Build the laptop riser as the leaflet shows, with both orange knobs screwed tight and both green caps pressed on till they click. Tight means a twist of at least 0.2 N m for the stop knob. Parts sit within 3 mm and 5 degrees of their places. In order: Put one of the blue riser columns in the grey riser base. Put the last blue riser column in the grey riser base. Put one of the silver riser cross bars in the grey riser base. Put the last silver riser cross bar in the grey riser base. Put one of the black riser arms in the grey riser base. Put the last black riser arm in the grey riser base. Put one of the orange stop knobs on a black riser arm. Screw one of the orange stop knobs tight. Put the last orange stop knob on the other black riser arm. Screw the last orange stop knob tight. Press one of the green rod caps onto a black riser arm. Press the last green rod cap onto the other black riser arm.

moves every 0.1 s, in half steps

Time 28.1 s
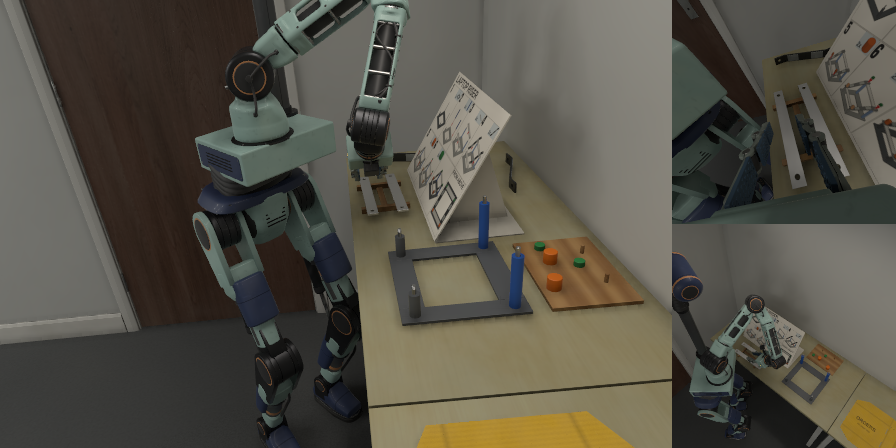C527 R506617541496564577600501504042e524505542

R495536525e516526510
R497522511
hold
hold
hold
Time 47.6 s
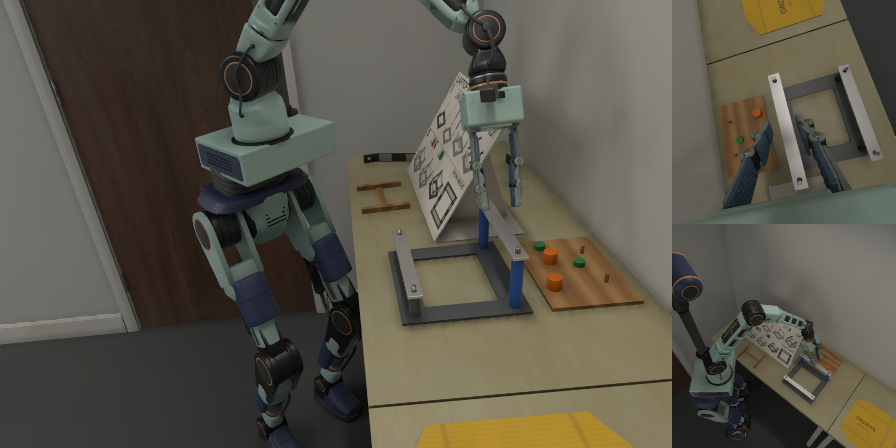C527 R560598452501590457400501499042e499481517

Re478500454
Re478502456
Re478506454
Re477510453
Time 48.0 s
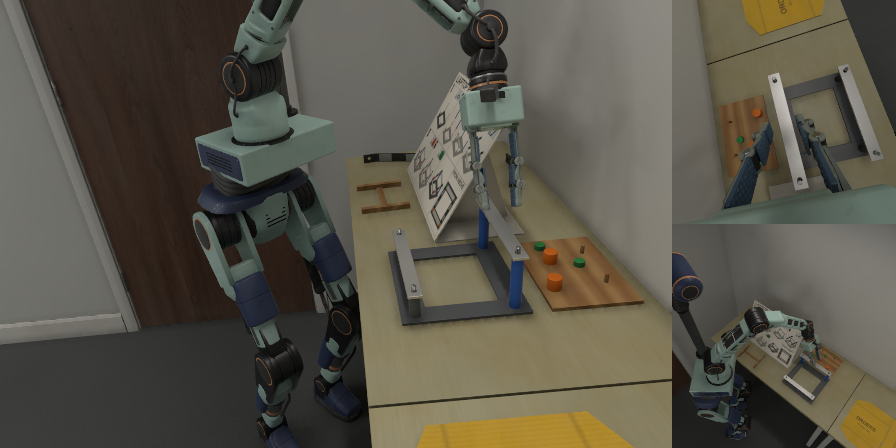C527 R560598452501590457400501499042e494482508

Re477510451
Re477514451
Re476518449
Re475522447
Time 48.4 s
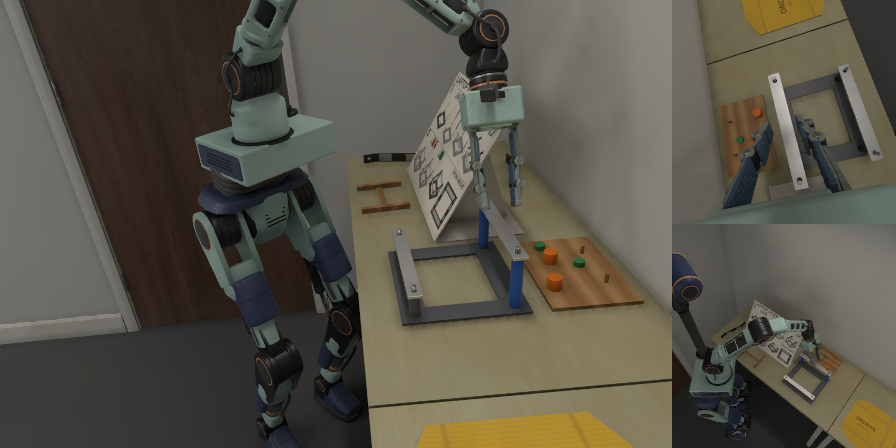C527 R560598452501590457400501499042e489485497

Re475524447
R498502501501500502500e477530444
Re476536442
Re476540442
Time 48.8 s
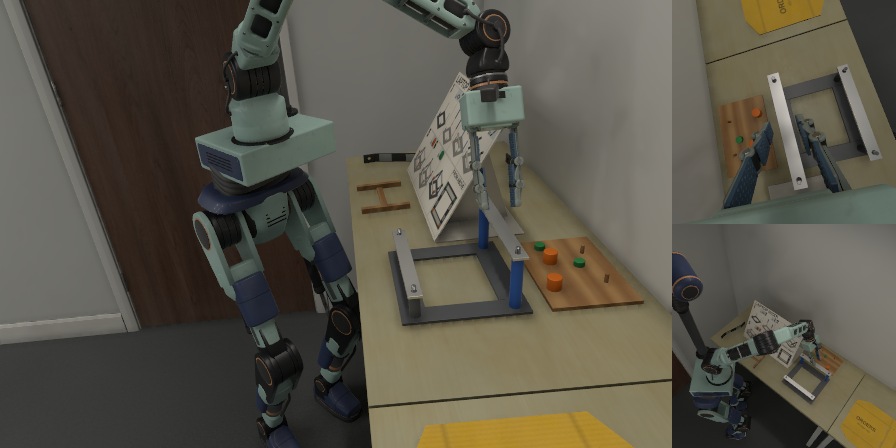C527 R560598452501590457400501500042e483491485

R501498502e475542447
R498484513500496500500e479510479
R494466529500494500500
R490444549498490499500
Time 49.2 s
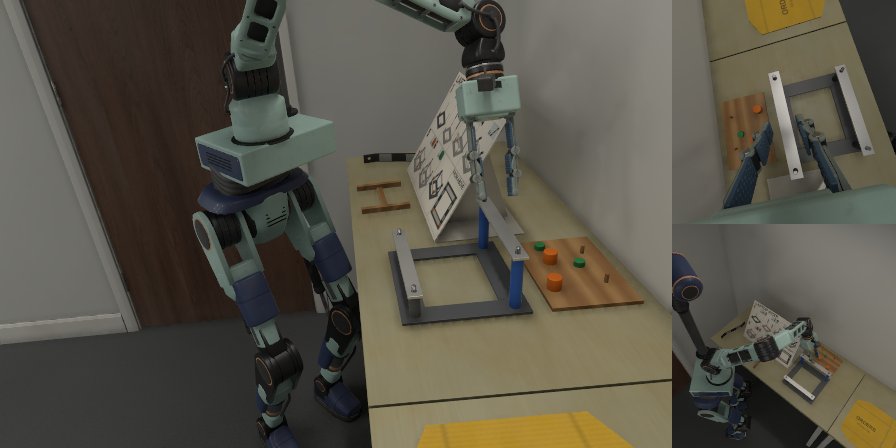C527 R559593456503590457400501496042e479493481

R486434563498486501500
R483432576500482500500
R482440585500480500500e463452543
R479450590498480501500e465456542
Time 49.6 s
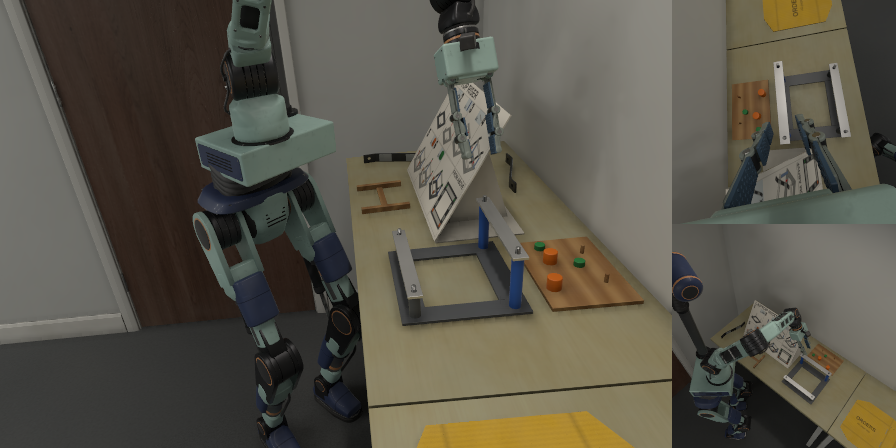C527 R555579473509590457402502483042e471481490

R479460594499480502500
R478472601501478502500
R479482603500476500500
R477490603498476501500e479472542
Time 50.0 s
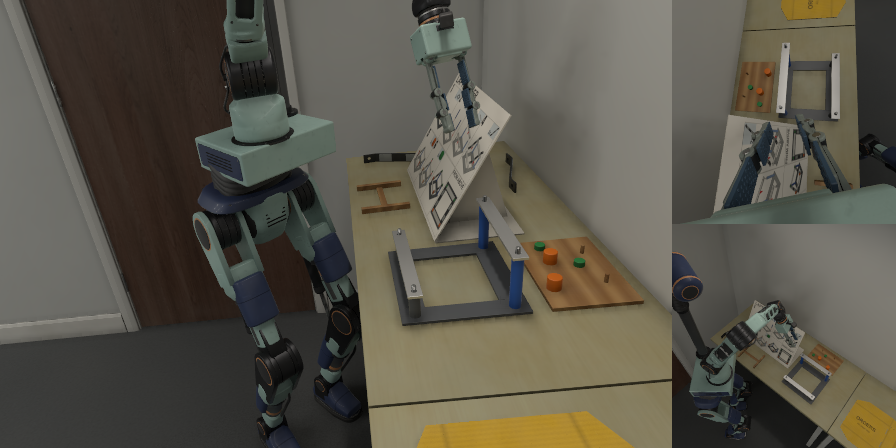C527 R552573491516589457405501468042e465472500

R476496606498476501500e486478538
R478500605500476500500e490480536
R478500605500478500500e492484534
R478500605500476500500
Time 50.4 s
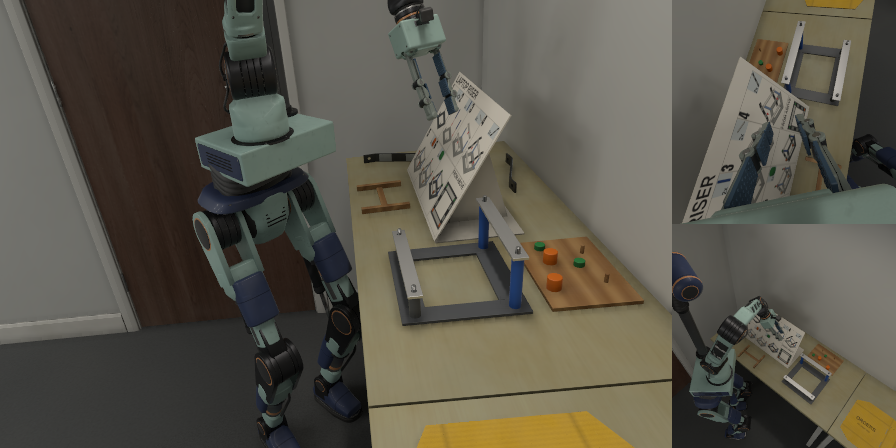C527 R546573517525588459413501450042e462468509

R478502605500476500500
R478502605500476500500
R478500607500476500500
R478500605500476500500
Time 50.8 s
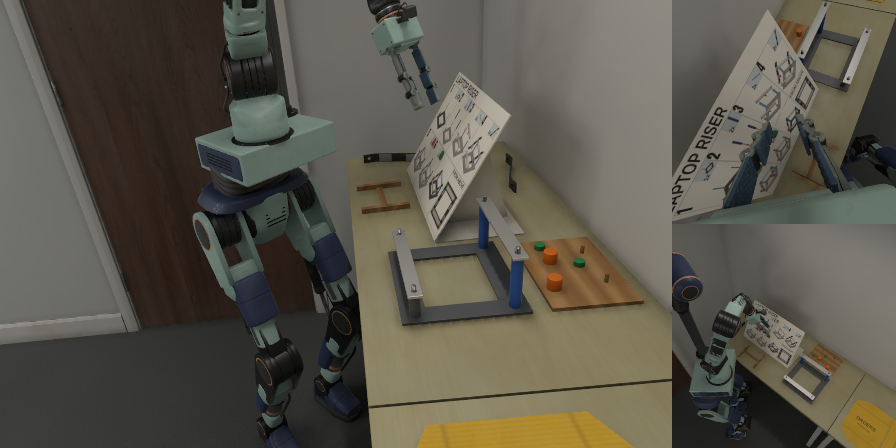C527 R541573540532587463424501435042e462465517

R477500603500476500500
R480500604500476500500
R480500606500476500500
R480500604500476500500
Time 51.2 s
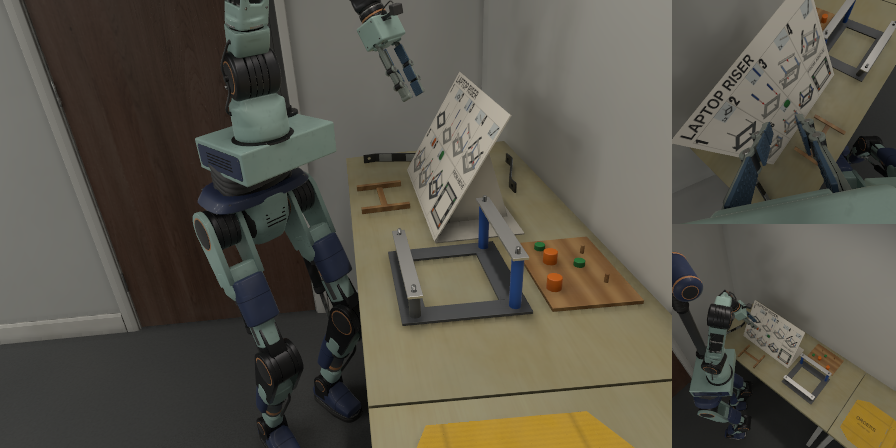C527 R537573563539586468437500423042e463463528

R478500605500476500500e505494551
R479504596500478500500e508496548
R483510589502480499500e527502534
R484518584501480498500e561514515
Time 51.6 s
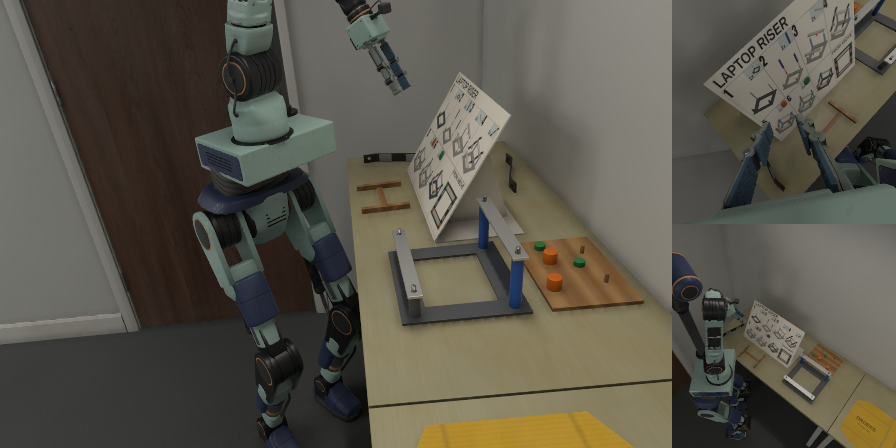C527 R532574583544586474450500414042e466462538

R483532581500480500500e584524516
R483544581500482500496e591530531
R484560578499482498500e593538545
R485574574501482498496
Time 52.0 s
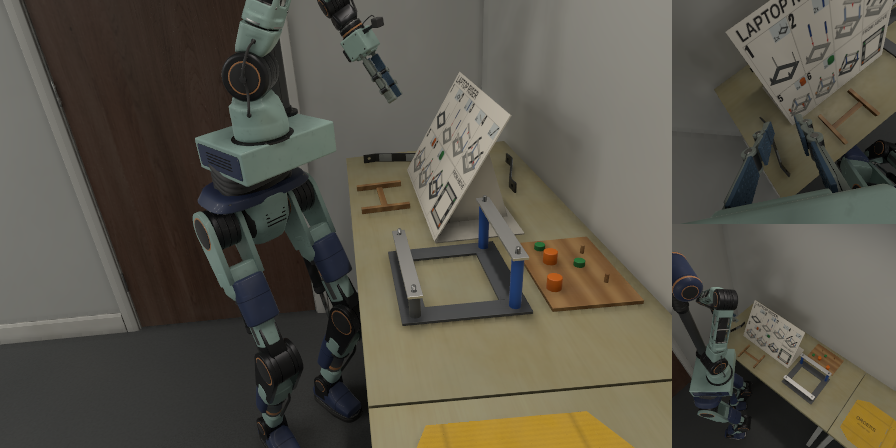C527 R529585600548585479461499408036e485469545

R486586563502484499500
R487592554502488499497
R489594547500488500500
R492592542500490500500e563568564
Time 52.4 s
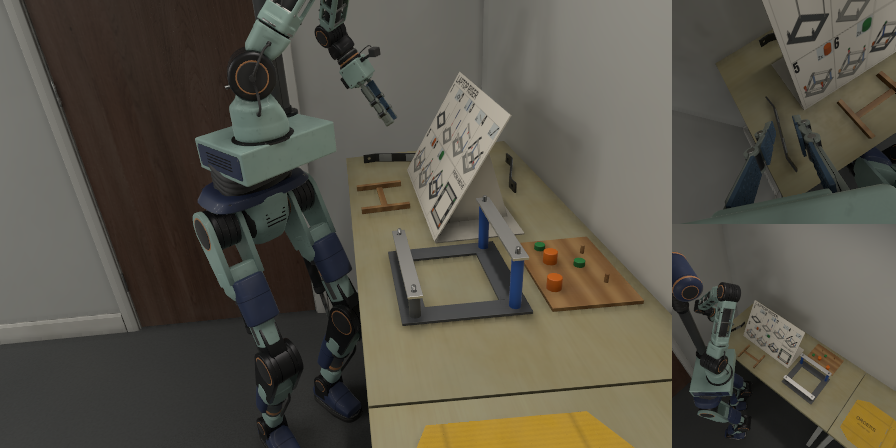C527 R526605612550585483470499405033e502482560

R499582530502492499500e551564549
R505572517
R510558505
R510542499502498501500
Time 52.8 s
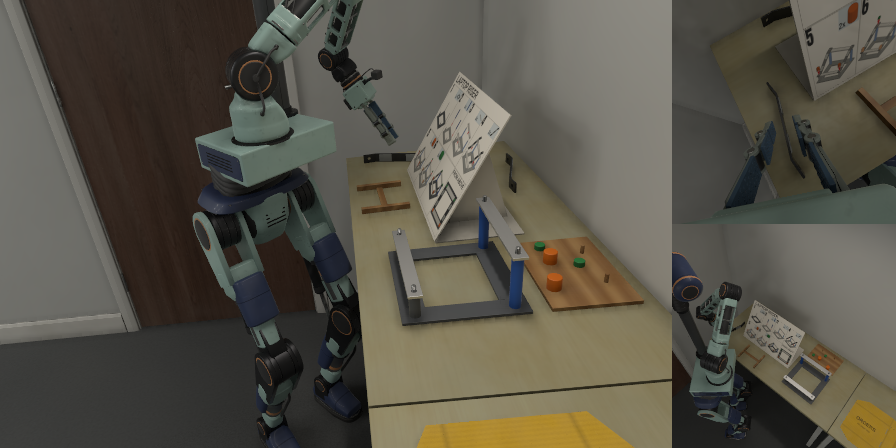C527 R528618615551585485472499404033e511494570

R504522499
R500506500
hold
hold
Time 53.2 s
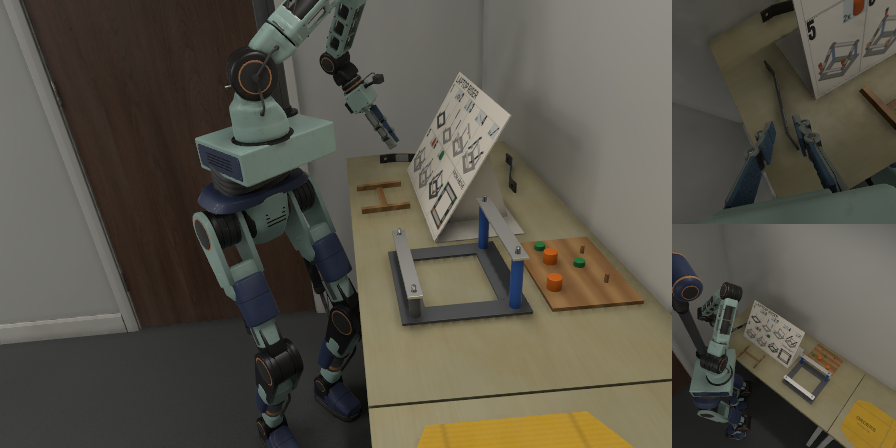C527 R528621615551585486473500404033e513496570

hold
hold
R521506494
R545512489502500499500
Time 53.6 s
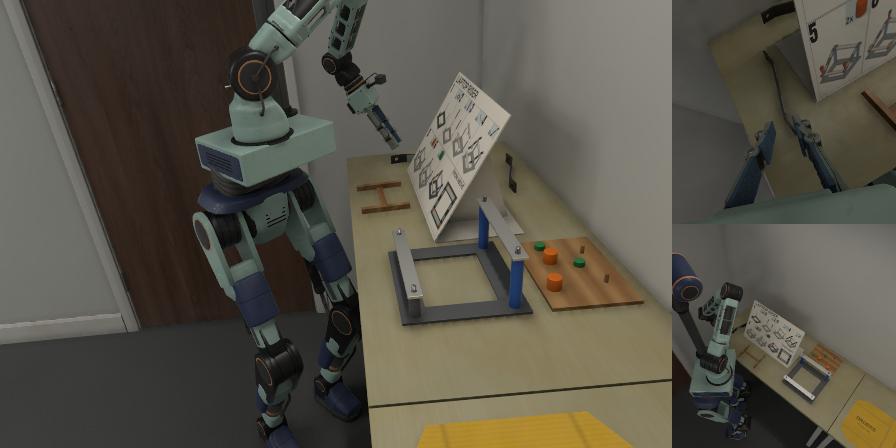C527 R531622614551585486473500404033e513496570

R556516485
R556516485502502499500
R552518486502502499500
R543522489
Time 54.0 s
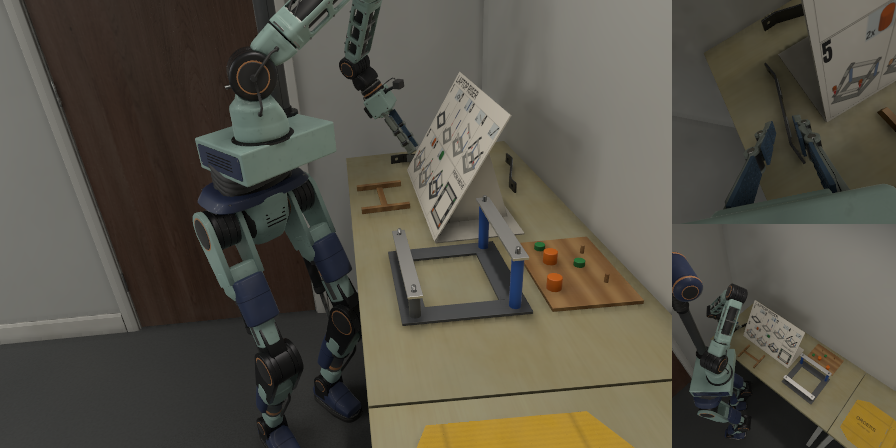C527 R543626611551585486472501404033e516498565

R525528492502500499500
R510530497
R502518499
hold
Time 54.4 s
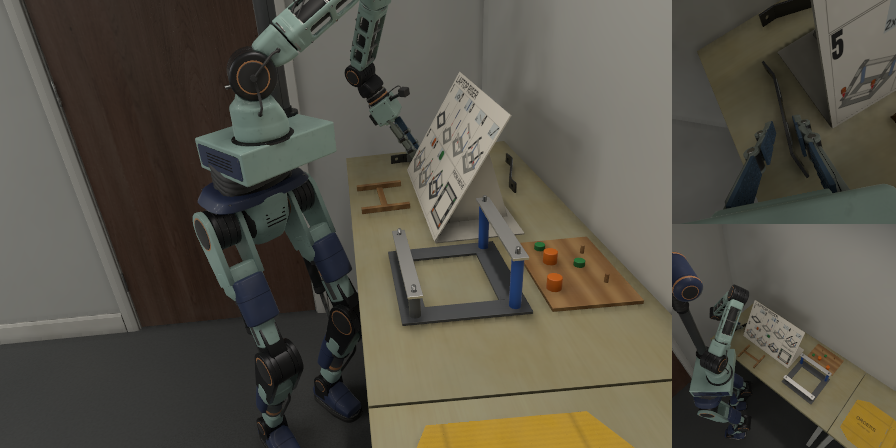C527 R545631610551585487472502404033e519502566

hold
R500500500500500500467
hold
hold
hold
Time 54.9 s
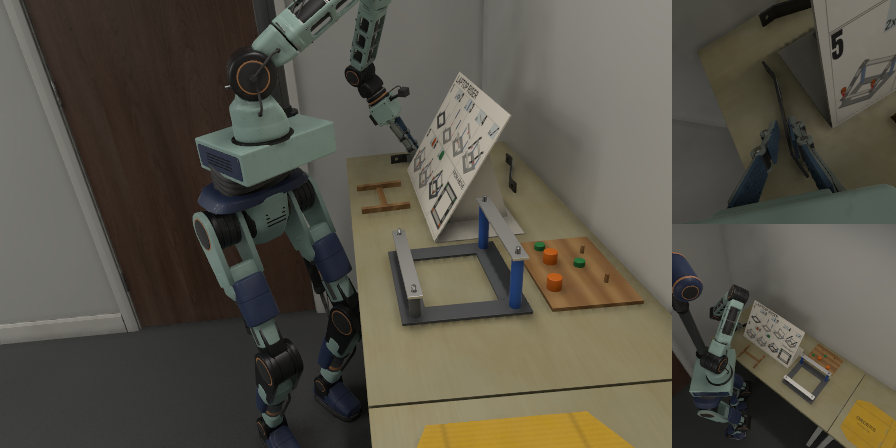C527 R545631610551585487472502404011e519502566

hold
hold
hold
hold
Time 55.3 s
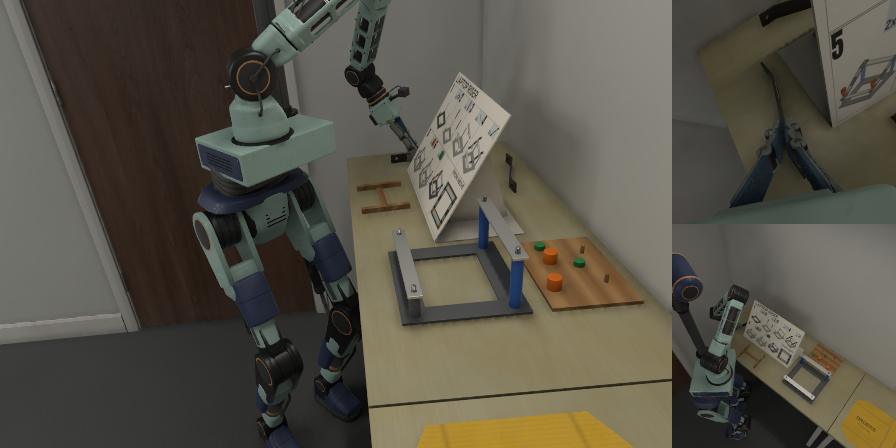C527 R545631610551585487472502404005e519502566

R501498504492500500500
R500498508480500504500
R502498512470500505500e503528543
R502498512462500507500
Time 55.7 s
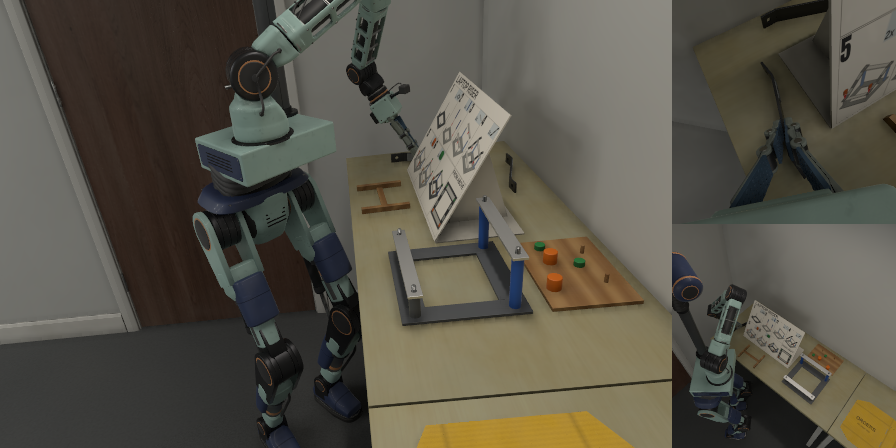C527 R545630611549584479472492404005e519506571

R502498512459498508500
R502500514459498508500
R502502512458500506500
R502502512458500506500
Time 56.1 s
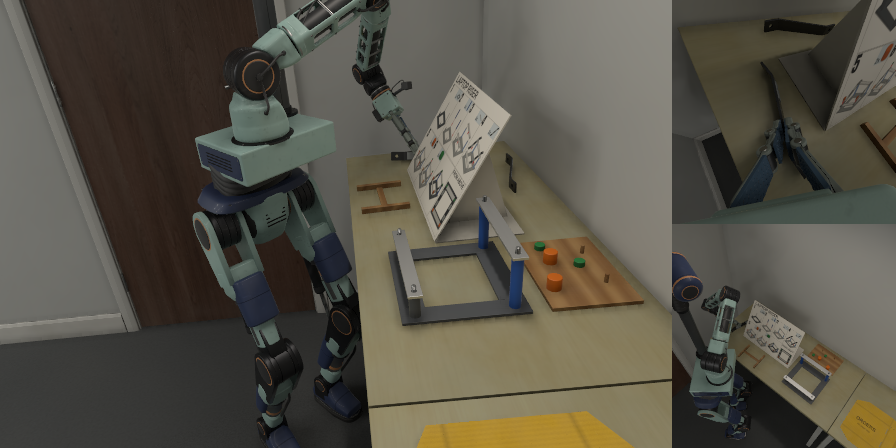C527 R546630614543576451474458413005e518517585

R500504513461498508500
R502506512464498507500
R502508508472498504500
R502506506482498501500
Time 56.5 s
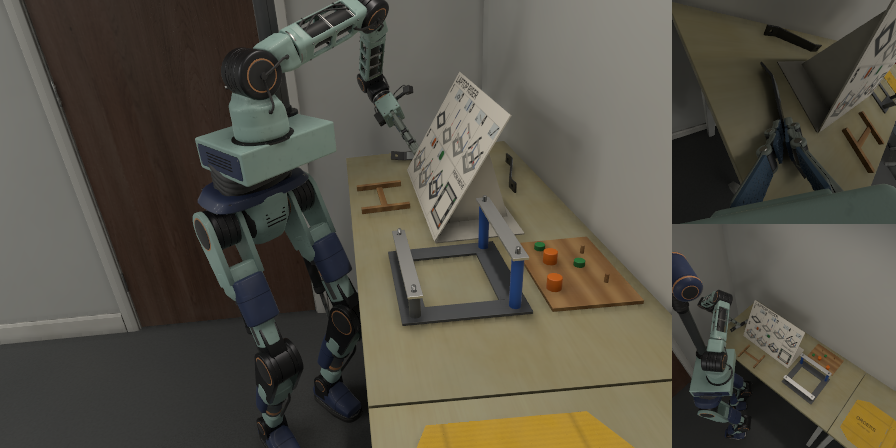C527 R546632616540562433477435427005e514530598

R501502502492500500500
R501500502498500501500
hold
hold
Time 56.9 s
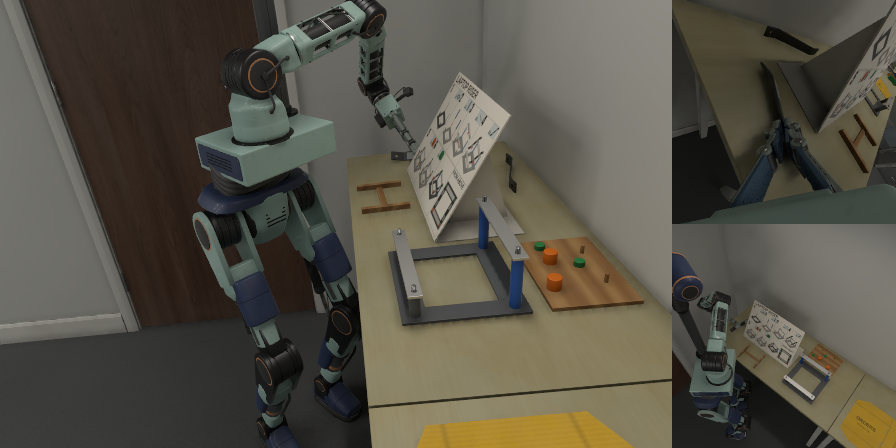C527 R546632617539560430478433430005e514532600

R500500500500500500510
R500500500500500500508
hold
hold
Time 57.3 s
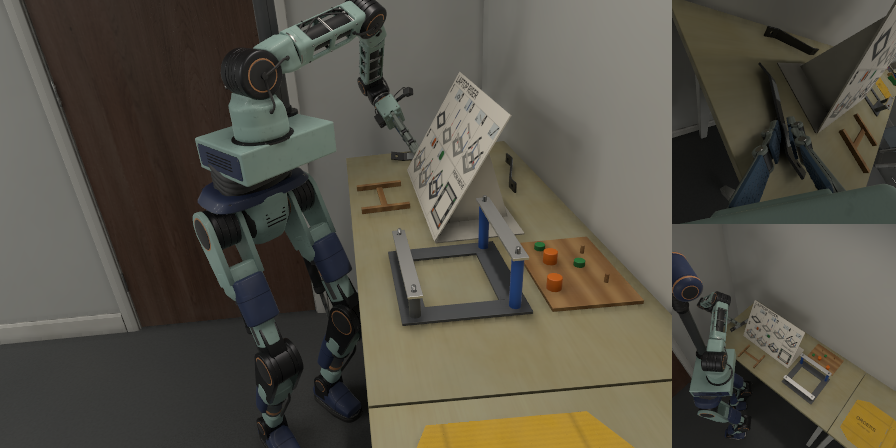C527 R546632617540560430478433430014e514532600

R502498506
R504496520
R504496528502500499500
R504496526504498499500
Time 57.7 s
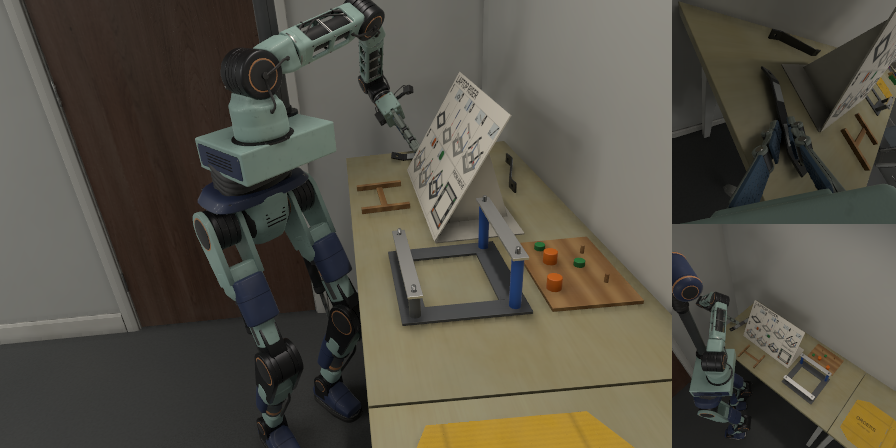C527 R547631621540560431477433429014e512534602

R504496513511498497507
R502494499521498494500
R499494490529496493513e523444451
R496492487535494491500
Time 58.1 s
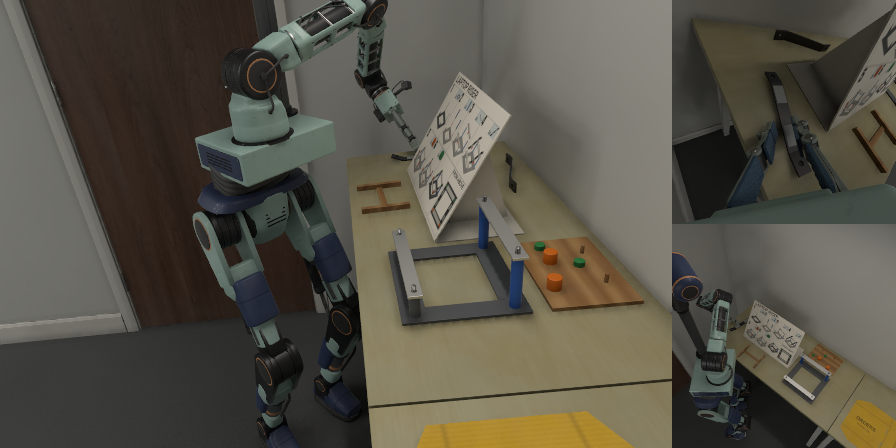C527 R547630621544569443477447418028e514526596

R498492486539496490508
R498492486539496490500
R498492486538496493508
R496492487538496493500
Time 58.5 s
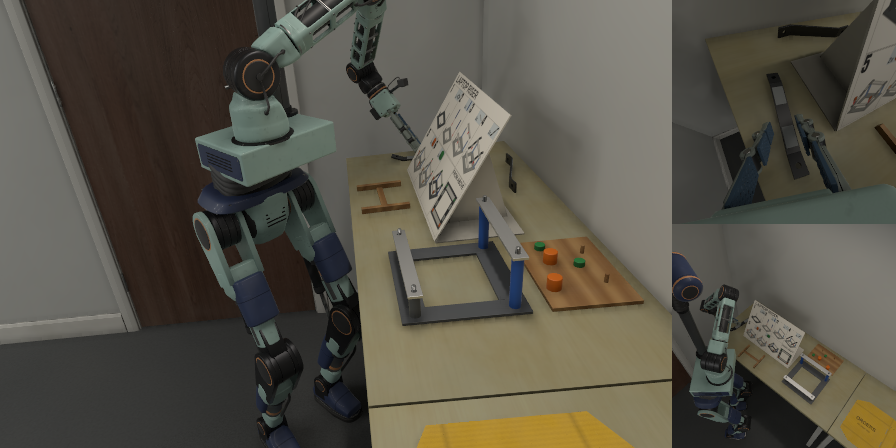C527 R546628618552579466477475406042e517511583

R498492488535496491507
R499492490533496492500
R497494490527496494503
R498496492522498496500
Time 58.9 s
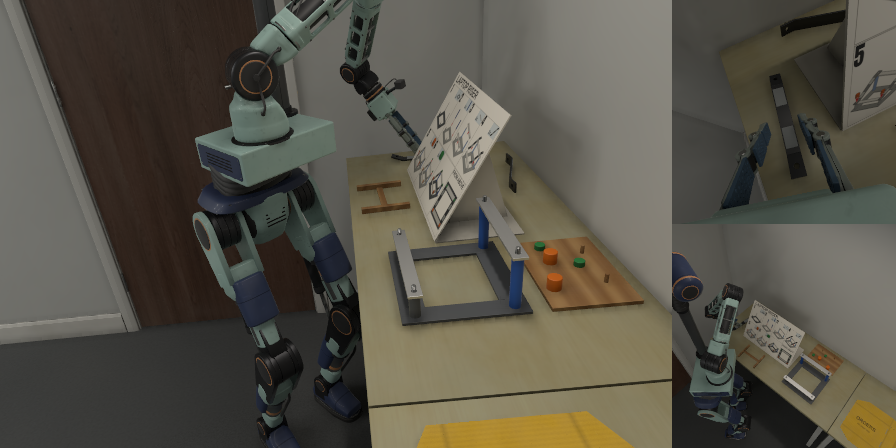C527 R546627616557581487480498402050e516502573

R499498496514498498500
hold
hold
hold
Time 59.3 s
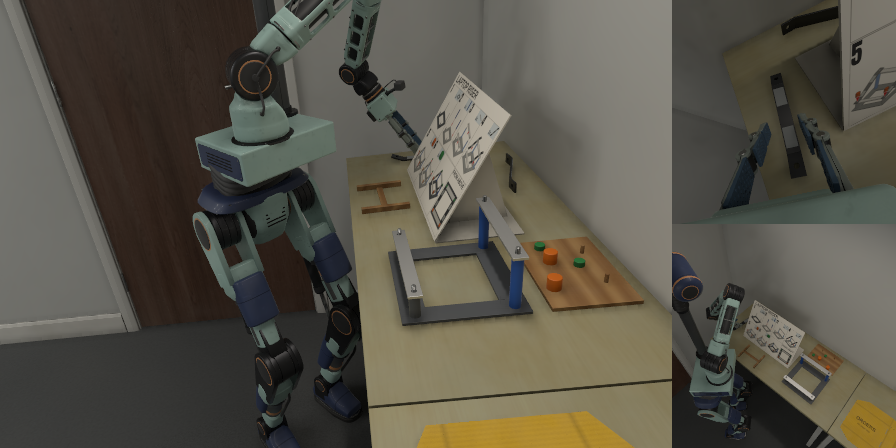C527 R546627615558581490480503402050e516500570

hold
R515504495500500500493
R529510491500500500487e513512488
R533516490e517516487
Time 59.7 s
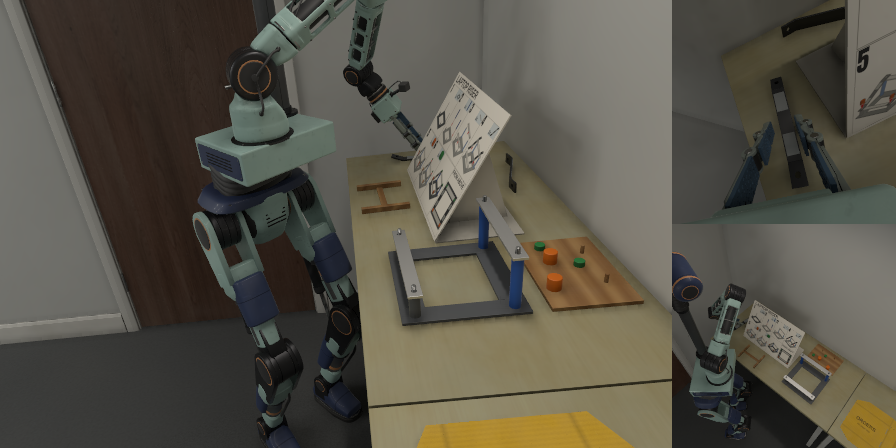C527 R550628614558581490480502402037e517501569

R527518492
R517518495
R508520498
hold
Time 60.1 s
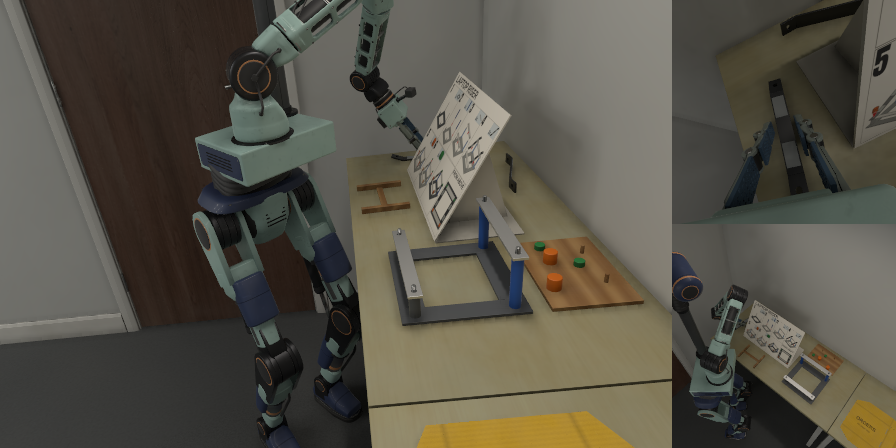C527 R553632613558581490480502402037e520505568

R500504500
hold
R500500500500500500463
hold
hold
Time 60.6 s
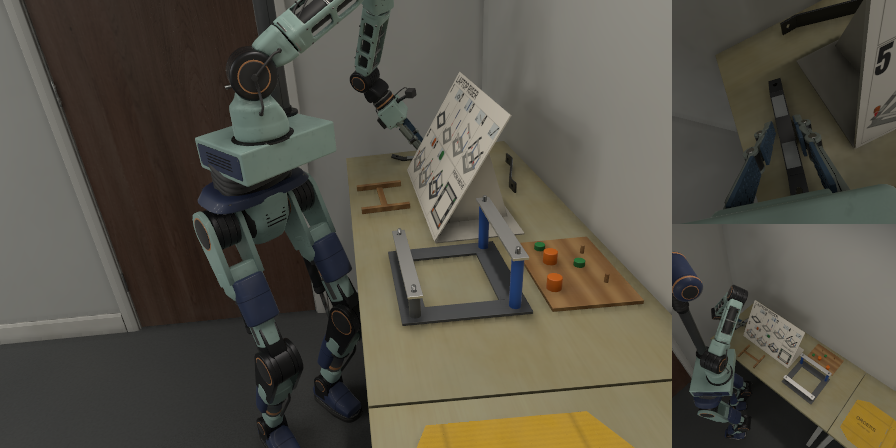C527 R553632613558581490480502402029e520505568

hold
hold
hold
hold
hold
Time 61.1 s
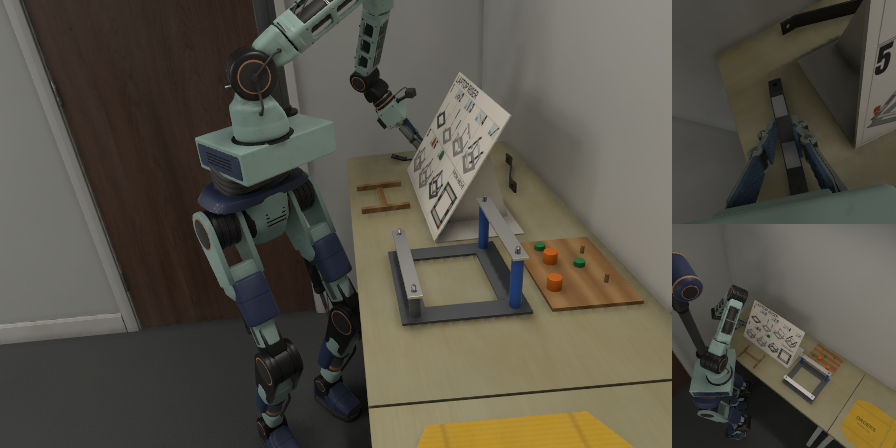C527 R553632613558581490480502402025e520505569

R498476501
R496452501501504502500
R490434503503510503500
R483430507504518507500
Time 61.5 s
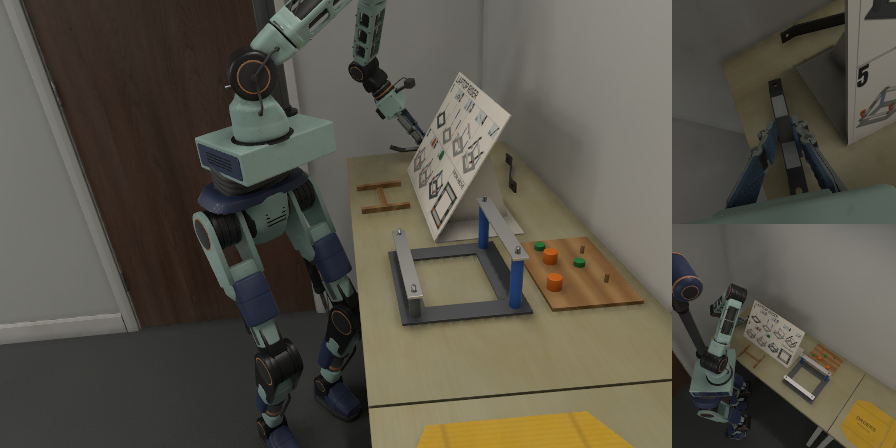C527 R552626613557582490478503402025e516498566

R467428516508534514500
R451426525513548521500e478468484
R442426530516556524500e485476484
R438428529516560526500e487480483
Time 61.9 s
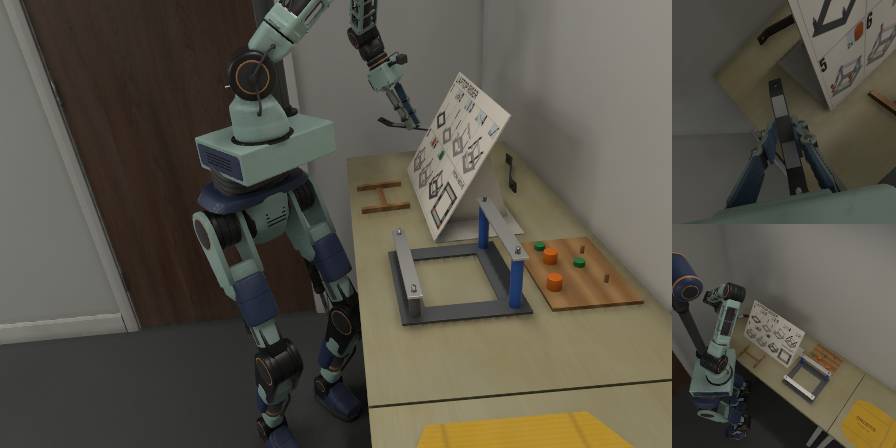C527 R542608618540590482447507415025e511490562

R438428517516560526500
R441428497516560526500
R452438458513550521500
R467450424509538516500
